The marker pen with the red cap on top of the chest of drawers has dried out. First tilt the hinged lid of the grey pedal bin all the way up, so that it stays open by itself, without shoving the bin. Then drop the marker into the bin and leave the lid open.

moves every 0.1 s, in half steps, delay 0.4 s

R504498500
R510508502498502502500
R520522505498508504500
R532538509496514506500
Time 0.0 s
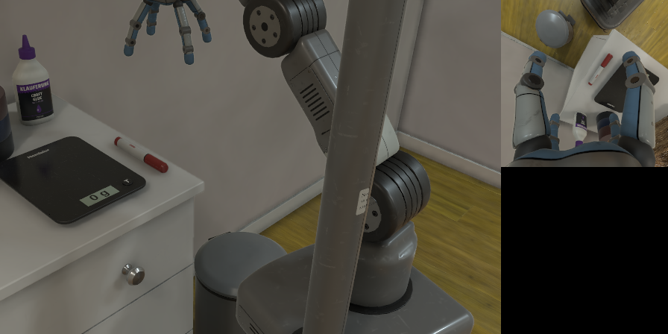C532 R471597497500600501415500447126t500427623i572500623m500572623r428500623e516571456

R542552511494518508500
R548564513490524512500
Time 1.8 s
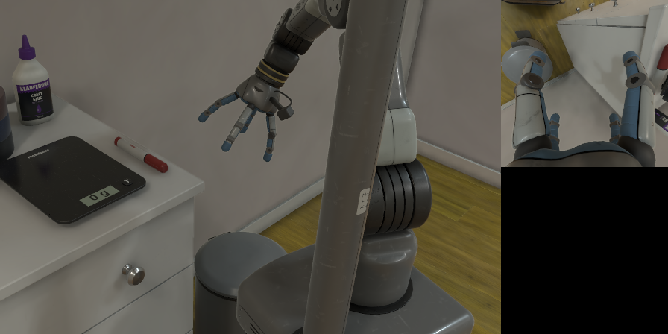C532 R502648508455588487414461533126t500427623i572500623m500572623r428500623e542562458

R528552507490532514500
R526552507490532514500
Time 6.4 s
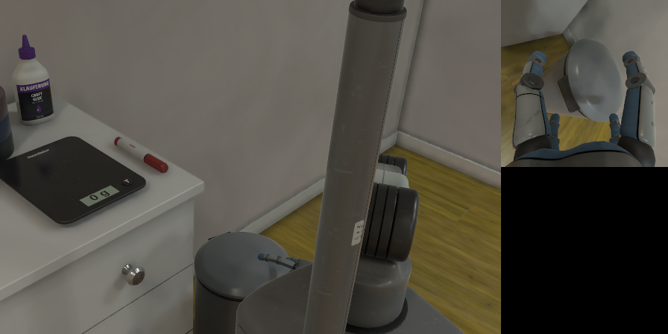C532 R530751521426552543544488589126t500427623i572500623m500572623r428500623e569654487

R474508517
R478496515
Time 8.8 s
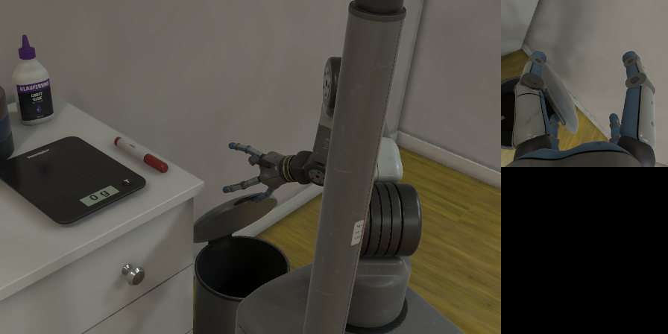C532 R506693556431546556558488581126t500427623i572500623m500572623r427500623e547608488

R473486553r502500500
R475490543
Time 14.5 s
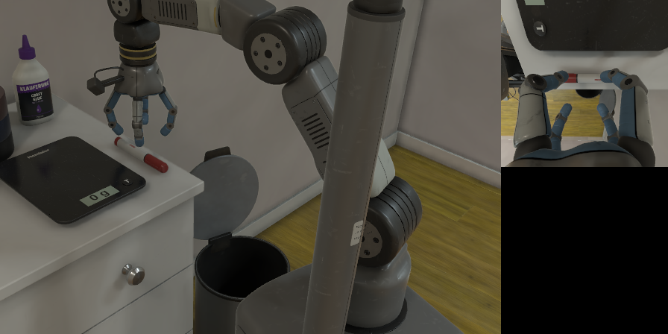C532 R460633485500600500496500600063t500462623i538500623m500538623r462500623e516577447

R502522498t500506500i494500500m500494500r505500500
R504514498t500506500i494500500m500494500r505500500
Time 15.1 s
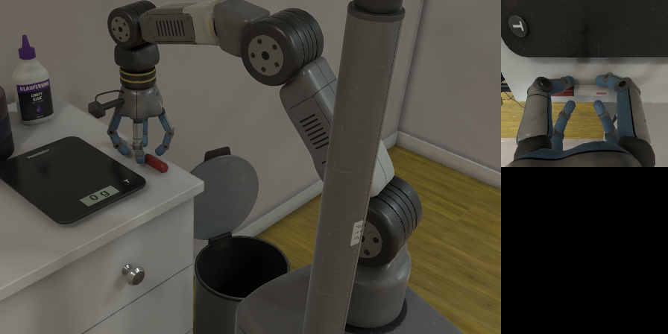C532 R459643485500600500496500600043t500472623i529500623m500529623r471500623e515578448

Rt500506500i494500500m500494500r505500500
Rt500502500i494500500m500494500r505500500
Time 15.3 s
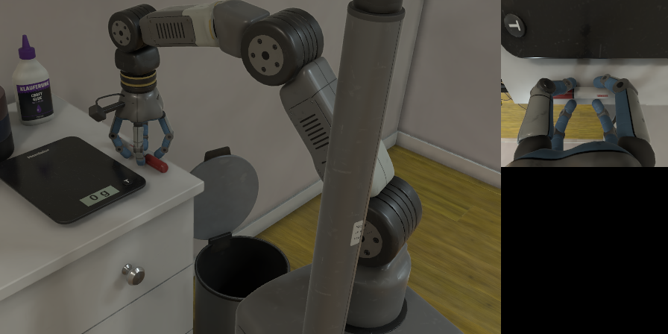C532 R459644485500600500496500600036t500476623i525500623m500525623r474500623e515578448

R502492500t500502499i498500499m500497499r502500499
R502480500t500506497i492500496m500491496r508500497
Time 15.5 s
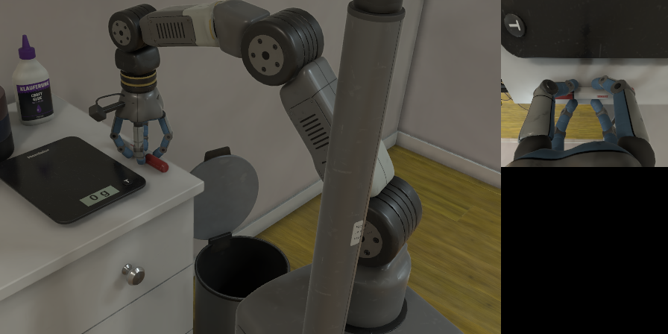C532 R459644485500600500496500600029t500480623i522500624m500522624r476500623e515578448

R502468498t500511494i486500492m500485492r513500493
R502460498t500513493i483500491m500482490r517500492
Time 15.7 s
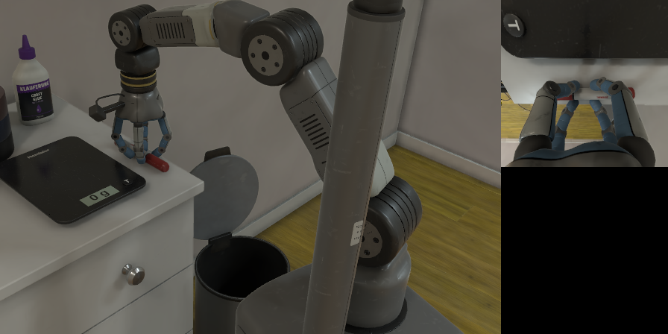C532 R459644486500600500496500600025t500482624i519500624m500520624r478500623e515578448

R502462500
R502470500r514500493
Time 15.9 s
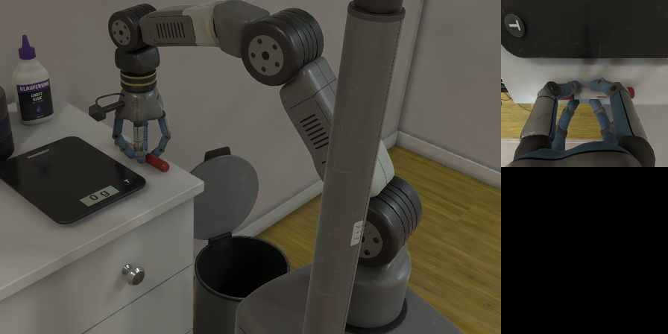C532 R459644486500600500496500600024t500482624i519500624m500520625r479500624e515578448

R502480500t500511495
hold
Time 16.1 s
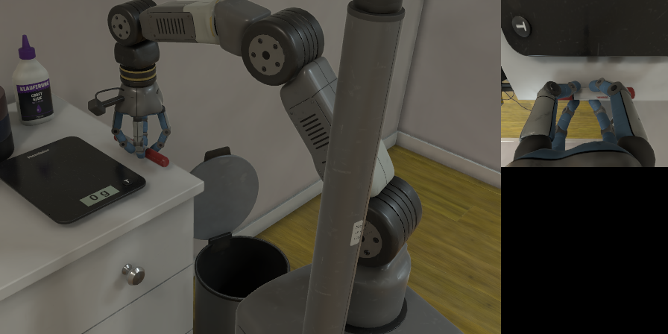C532 R459641485500600500496500600022t500483623i517500623m500518624r480500623e516578448

hold
hold
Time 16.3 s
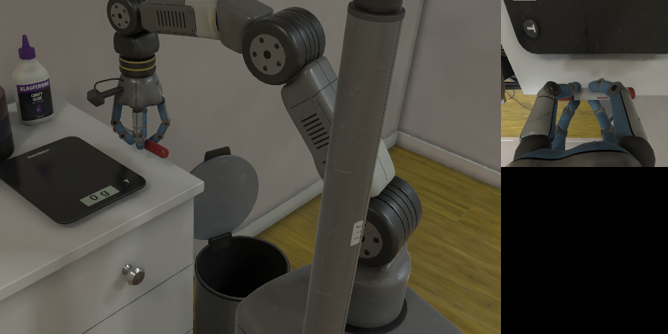C532 R459636485500600500496500600020t500484623i517500623m500518623r481500622e516577448

hold
R514492510
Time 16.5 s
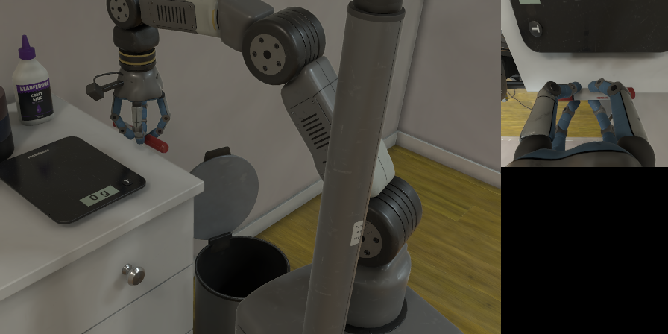C532 R459634485500600500496500600020t500484623i517500623m500518623r481500622e516577448

R525486525
R539486543
R552490559
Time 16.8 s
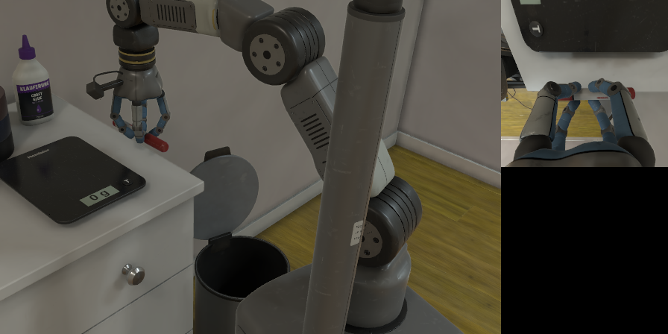C532 R459634486500600500496500600020t500484623i517500623m500518623r481500622e516577448

R564498572
R570508578
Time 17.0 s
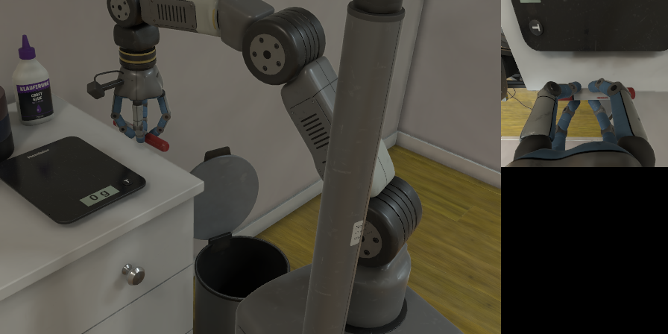C532 R460634486500600500496500600020t500484623i517500623m500518623r481500622e516577448

R570520578
R568532574
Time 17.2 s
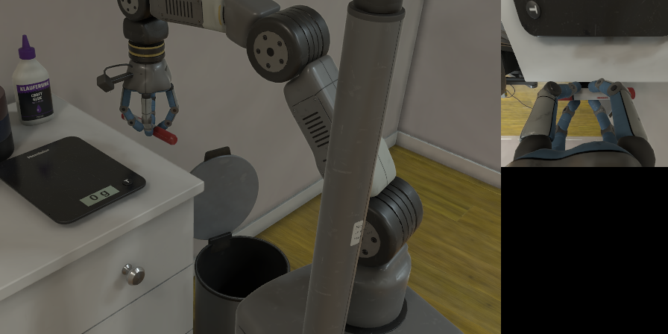C532 R464633491500600500496500600020t500484623i517500623m500518623r481500622e518577450

R566544572
R562554568502500500500
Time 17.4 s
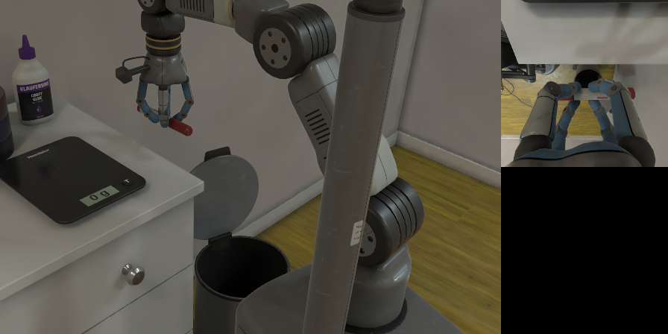C532 R473633501500600499496501600020t500484623i517500623m500518623r481500622e522578455

R558564564504500502500
R554570557506500502500
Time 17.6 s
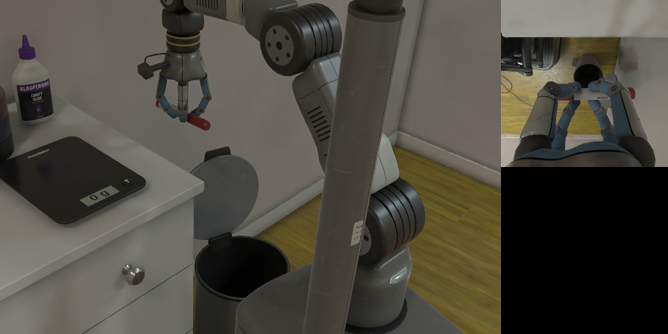C532 R480636510500600499496501600020t500484623i517500623m500518623r481500622e524579459

R549578551506500502500
R545584547506500502500
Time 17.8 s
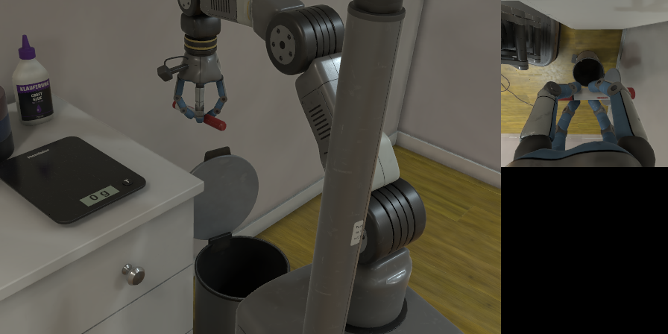C532 R485640516500600499496501600020t500484623i517500623m500518623r481500622e525580461

R541588543508500502500
R537590537510500502500
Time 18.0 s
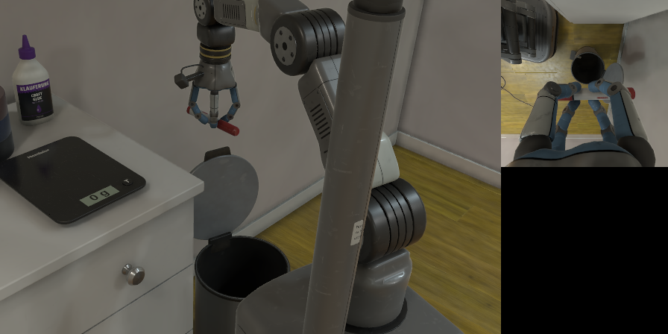C532 R491647524500600500496500600020t500484623i517500623m500518623r481500622e527582465

R531592533510500502500
R529596529510500502500
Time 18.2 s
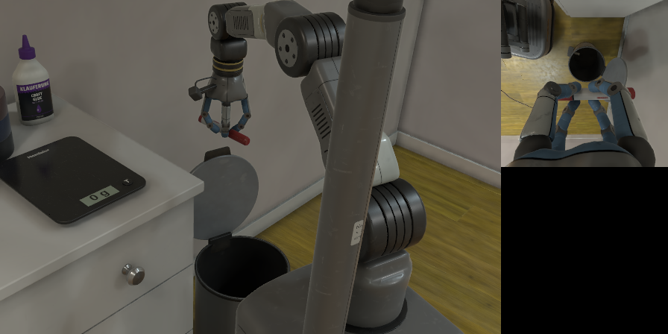C532 R497656530499600502496498600020t500484623i517500623m500518623r481500622e528585469

R525600527510500502500
R521600523512502504500
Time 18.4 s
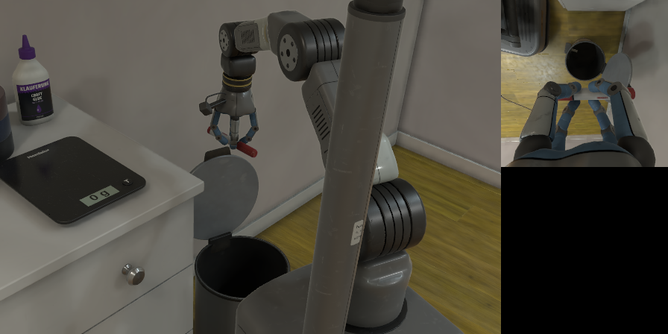C532 R501666535498600505496495600020t500484623i517500623m500518623r481500622e529589473

R518600518512500504500
R516602516510500502500
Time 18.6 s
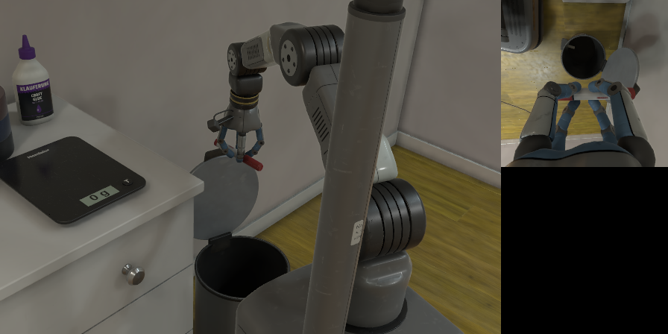C532 R504677539497600508496492600020t500484623i517500623m500518623r481500622e530593476

R514604514510500502500
R512604510510500504500
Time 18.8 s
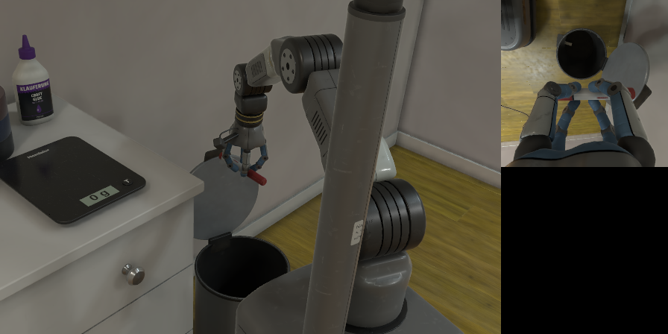C532 R507688542496599511496489599020t500484623i517500623m500518623r481500622e530598480

R508604508510500504500
R506604508510500502500
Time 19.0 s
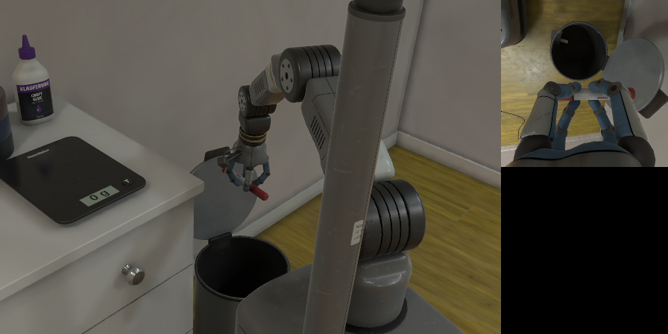C532 R509700545495599515496484599020t500484623i517500623m500518623r481500622e531604483

R504604506510500502500
R502602504508500502500
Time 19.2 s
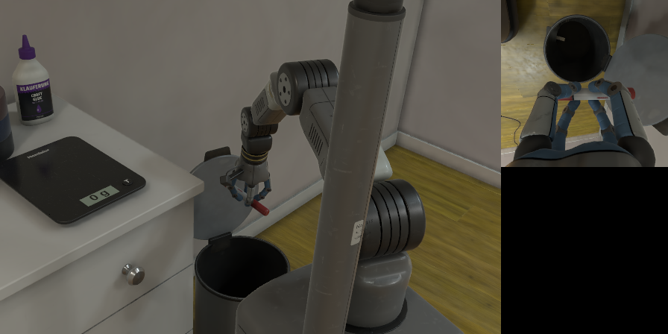C532 R510712547494598519496481598020t500484623i517500623m500518623r481500622e530612486

R500594504506500502500
R500580504506500502500
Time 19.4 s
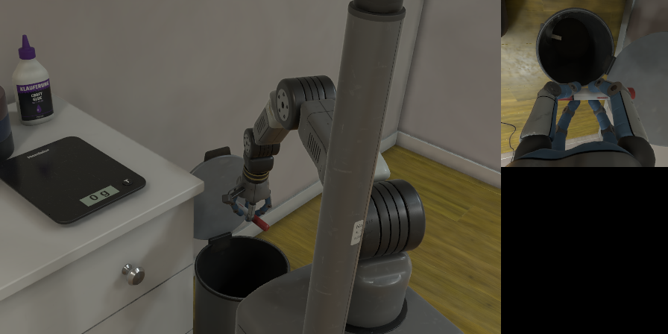C532 R511724548492597522497478597020t500484623i517500623m500518623r481500622e531621488

R500556502
R500536500
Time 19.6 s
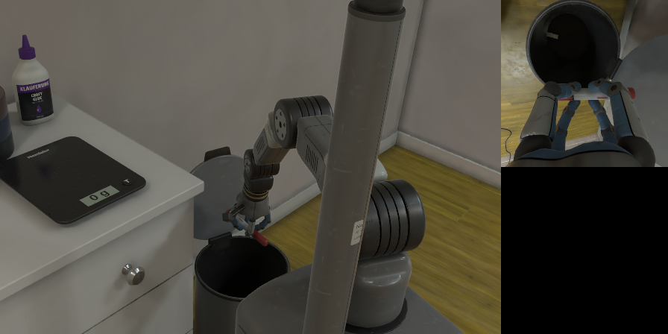C532 R511735549492596525497474597020t500484623i517500623m500518623r481500622e531631489

R500516500502500500500
hold
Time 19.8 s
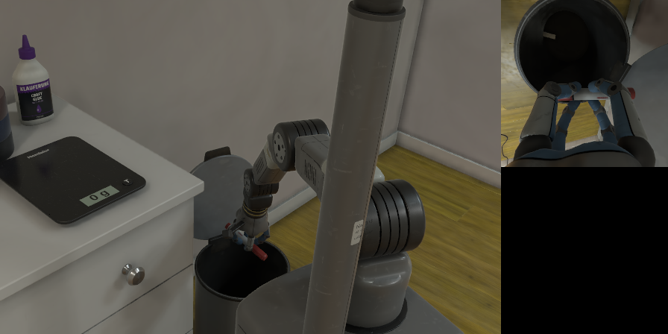C532 R511746549491596527497472596020t500484623i517500623m500518623r481500622e531643488

Rt500512494i485499493m501483492r514499494
hold
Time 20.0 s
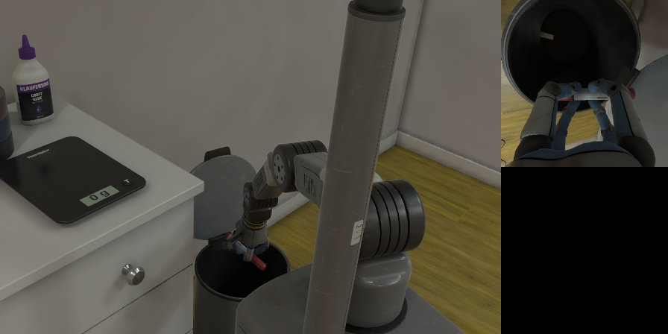C532 R511753550491595529497471596020t500484623i517500623m500518623r481500622e532651487

hold
hold
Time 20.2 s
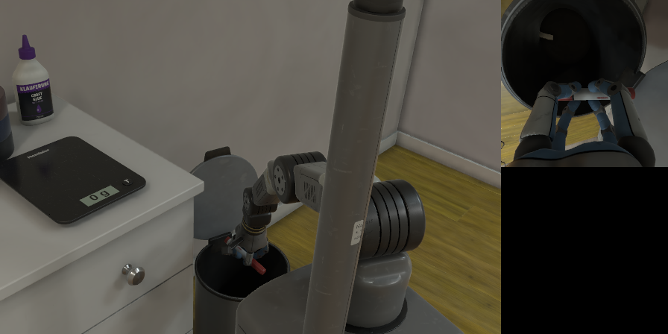C532 R511756550491595529497471596020t500484623i517500623m500518623r481500622e532655485

R500498498
R498498498
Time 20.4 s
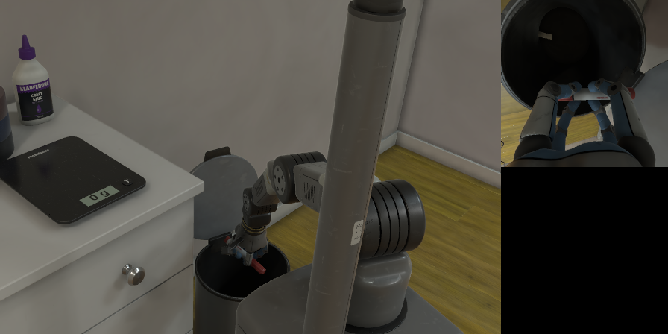C532 R511756550491595529497470595020t500484623i517500623m500518623r481500622e532655485

R498498500i485499492m501483491r514499493
Ri485499492m501483491r514499493
